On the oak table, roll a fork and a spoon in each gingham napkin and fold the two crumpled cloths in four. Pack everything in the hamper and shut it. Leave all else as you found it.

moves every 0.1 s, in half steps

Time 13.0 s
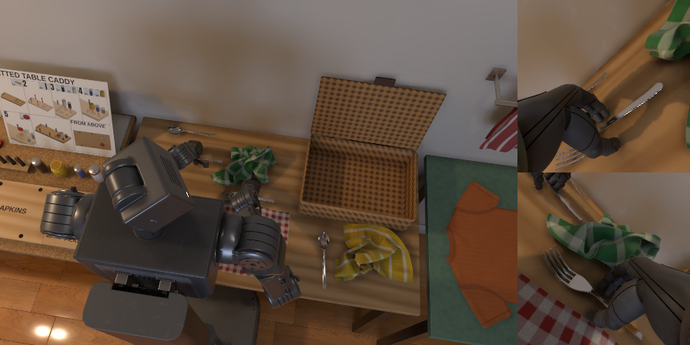C563 R495850401500600500514500599031t513517604i518561605m503561605r490562602l477564592e520794309 L448850440500600500485500401032t513483604i518440605m503439605r490438602l477436592e394789363

hold
Rt499500500 Li500498501
Ri500500501
Lt500499501
Li500497501
R500506498500500500500
Lt500499500
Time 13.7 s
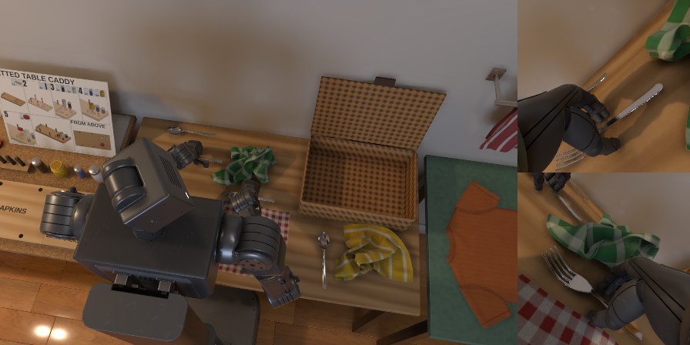C563 R495850401500600501514499599031t512517604i517561606m503562605r490562602l477564592e520794309 L449850440500600500485500401031t512483605i517439606m503439605r490438602l477436592e394789363

Li501497500
Rt500505500i500494500m500496500r500495500l500495500 Lt500493500i500506500m500504501r500505500l500505500
hold
Ri500493499m500495500r500495500l500495500 L498506498m500505500r500505500l500505500
R500506498t500504500i500492499m500496500r500494500l500495500 Lt501492499i500508499m500506499r500505500l500505500
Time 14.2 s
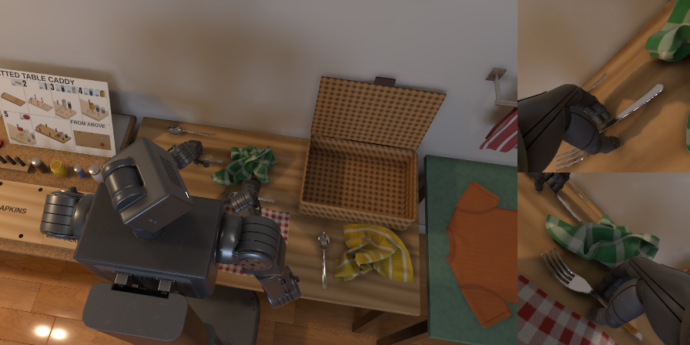C563 R495850401500600501514499599024t512522604i518560606m503558605r490557602l476559592e520794309 L449849440500600500485500401026t512481605i517444606m503442606r490442602l477441592e394789363

Rt500504500i500492499m500496500r500495500l500495500 Lt501491499i500508499m500506499r500505500l500505500
Rm500496500r500494500l500494500 Lm500505500r500505500l500505500
Rt500503500i500495500m500496500r500494500l501494500 Lt500492499i500505500m500505500r500505500l500506500
Rt500504500i500496500m500496500r500494500l501494500 Lt500492499i500505500m500504500r500505500l500506500
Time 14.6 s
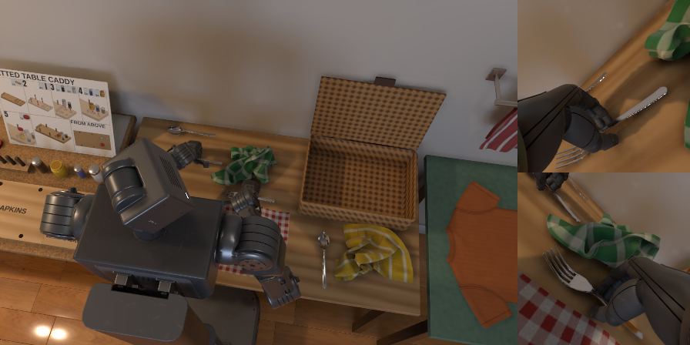C563 R495850401500600500514500599016t512524604i517552605m503553605r490550603l476553592e520794309 L448849440500600500485500401014t512477605i517451605m503449605r490448602l476447592e394789363

Ri500496500m500495500r500494500l500494500 Lt500492499i500505500m500505500r500505500l500506500
Rt500505500i500495500m500495500r500494500l500495500 Li500505500m500505500r500506500l501506500
Rt500506500i500495500m500495500l500495500 Lt500493499i500504500m500505500r500506500l501505500
Rt501507500i500495500m500495500 Lt500498500m500505500r500502500
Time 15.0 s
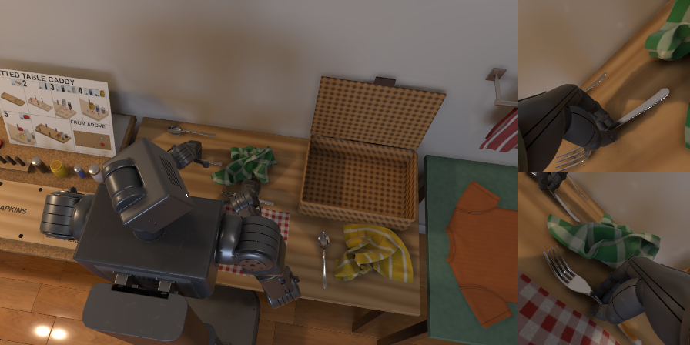C563 R495849401500600500514500599009t512525605i518546606m503548605r489544603l477546592e520794309 L448850440500600500485500401005t512473605i517456606m503455605r489454603l477454592e394789363

Rt501508499i500495500m500495500 Lt501492498i500503498m500500499r500502499l500505500
Rt501510499m500496500 Lt501487496i500506497m500500499r500502499
Rt501511499m500497500 Lt502482494i499508496m500501498r500503499
Rt501508498i500497499m500499500r500497500l500497500
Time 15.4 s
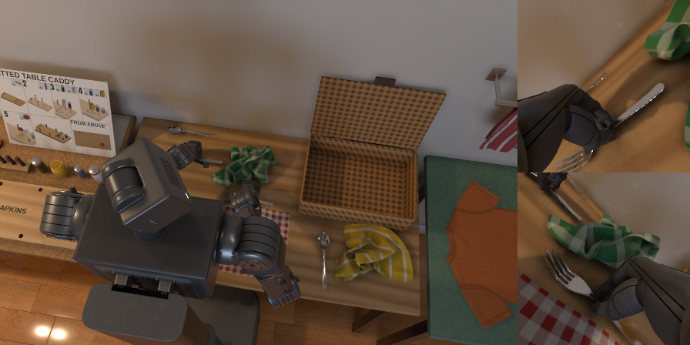C563 R495849401500600500514500599003t512527606i518544606m503544606r490543603l477544592e520794309 L448850440500600500485500401002t513471604i518457605m503456604r489455602l477459592e394789363

Rt501512496i499493498m500498498r500495500l500496500 Li499508497m500502499
Rt502518493i499490496m500496497 Lr500502499l500501499
Rt502520492r501497498 Lm500501500
R500506500t502522493i499491497m500496499r501497498
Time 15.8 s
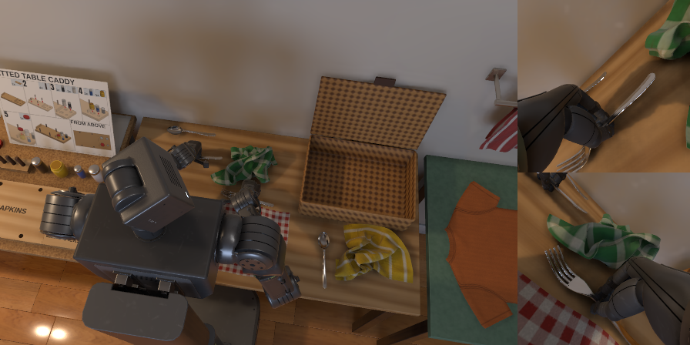C563 R495849401500600500514500599001t512527606i517541605m503542604r489540603l477540592e520794309 L448850440500600500485500401000t513466603i517459605m503458603r489457602l477460591e394789363

R500504500i499493497 L500502500m500501500
Rm501498499r500499499
R500502500i500491496m501497498r500499499 L500500500i500507498
R500500500m500498499r500499500l500499500 Lt502489496
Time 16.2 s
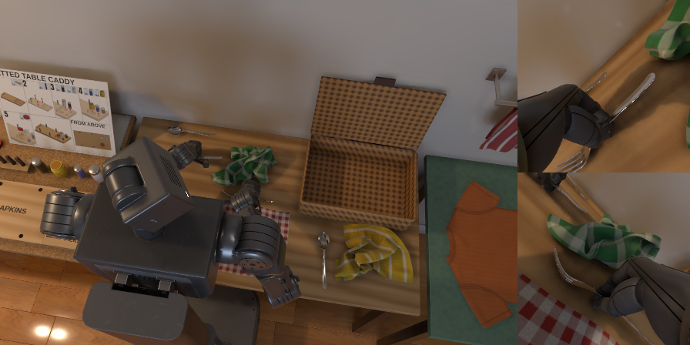C563 R495850401500600500514500599000t512536604i517541605m504540604r490538601l477540592e520794309 L448850440500600500485500401000t513466603i517459605m503458604r489458601l477460591e394789363

R500498500 L500498498
Lt502488496i499508497m500502500
L500496498
R500496498m501498499r500499499 Li498509496l501500500
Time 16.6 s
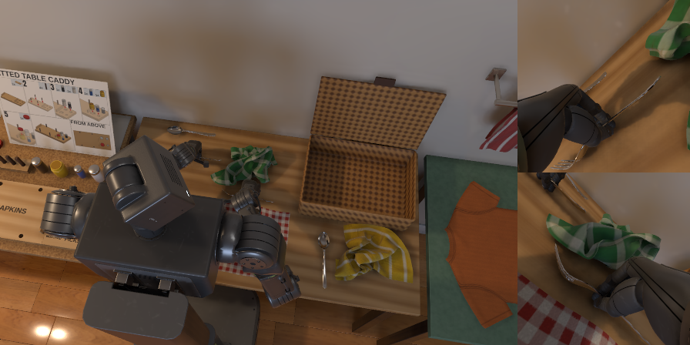C563 R495850401500600500514500599000t512536604i519541605m503540604r490538602l477540592e520794309 L448850440500600500485500401000t512464603i519460605m503459604r489458601l477460591e394789363

Lt502488495m500503499
Lt502487495
Ll500499500
hold
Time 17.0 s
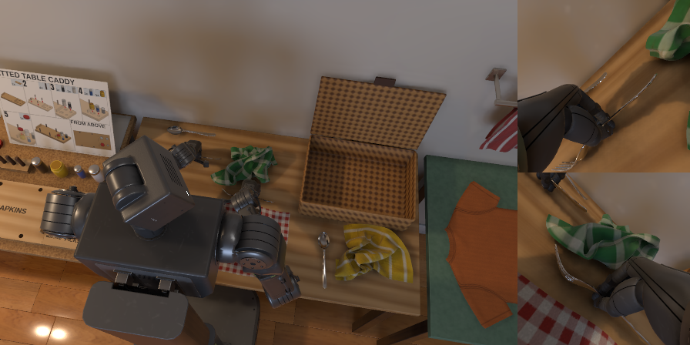C563 R495849401500600500514500599000t513536604i519541605m504540604r490537601l477539592e520794309 L448849440500600500485500401000t512464603i518459605m503459604r489458601l477460591e394789363

hold
R500494498 L498494498i499510496
R500490498 L498488498
R500484498 L498484498
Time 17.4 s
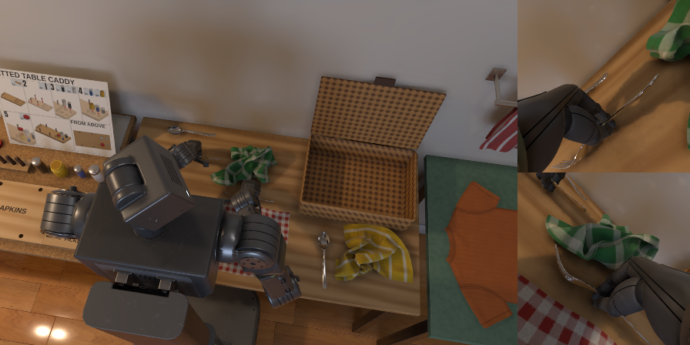C563 R495849401500600500514500599000t513536604i519541605m504540604r490537601l477539592e520794309 L448849440500600500485500401000t512464603i520460605m503459604r489458601l477459591e394789363

R498480498 L500480498m501503499
R498478498 L500478498
R500478498 L500476498
R500476498 L500478498t503487495
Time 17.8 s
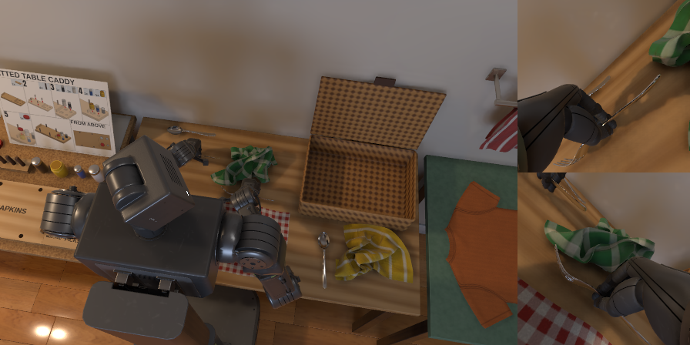C563 R495846401500600500514500599000t513536604i519541605m504540604r490537601l477539592e521794308 L448846440500600500485500401000t512464603i520461605m504459605r489458601l477459591e393789363

R500476498 L500478498i496509496
R500478498 L500478498
R500480500 L500480498
R500484498r500500501 L498482498t504487495
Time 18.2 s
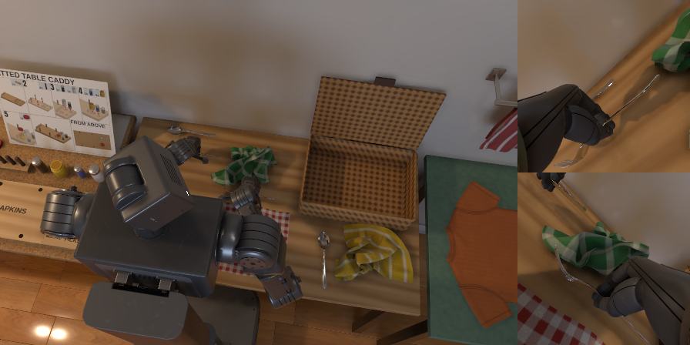C563 R495842401500600500514500599000t513536604i519541605m504540604r490537601l477539592e521794308 L448842440500600500485500401000t511464603i518460605m504459605r489458601l477459591e392789363

R500486498 L498486498i499509496
Rr500499500
hold
hold
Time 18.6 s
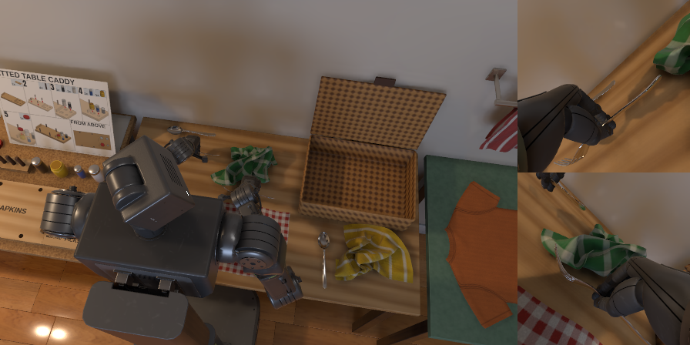C563 R495841401500600500514500599000t513536604i519541605m504540604r489537602l477539592e522794308 L448841440500600500485500401000t512464604i519461604m504459605r489458601l477459591e392789363

Li497509496
hold
hold
R500498492 L493494488t505486494
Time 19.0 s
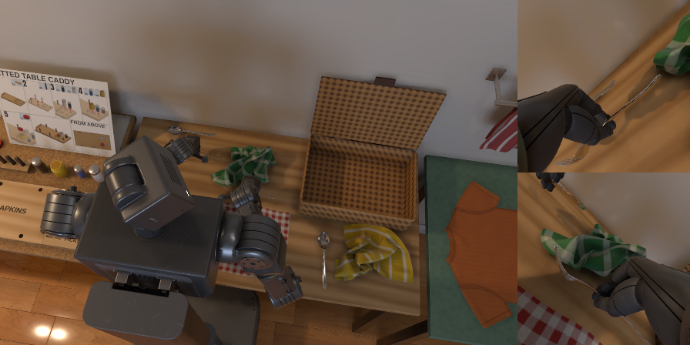C563 R495841401500600500514500599000t513536604i519541605m504540604r489537602l477539592e522794308 L448841440500600500485500401000t511464604i519461604m504459605r489458601l477459591e392789363

R499498486502500500500 L487492477r501501500
R499498476504500500500 L478488461l501500500
R501498470506500500500 L474486449
R500498464508500500500 L469488441502500500500e452506460
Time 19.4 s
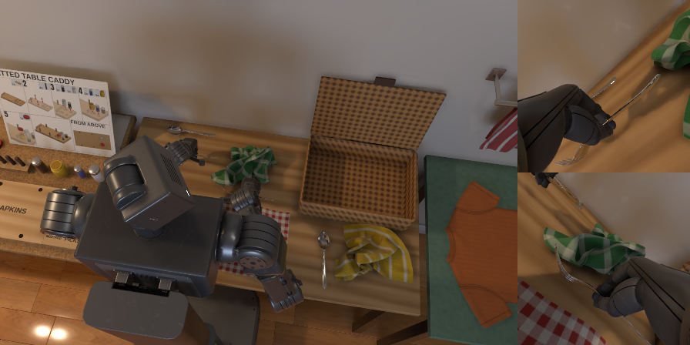C563 R495841398500600502514498599000t513536604i519541605m504540604r489537602l477539592e522793305 L446839435500600500485500401000t512464603i519461604m504459605r490458602l477458591e388790359

R500498462508500500500 L467490437504500500500
R500498462508500500500 L467496435506500498500l499500500
R500500464506500498500 L467498435506500498500
R502500464506500498500 L467500435506500500500
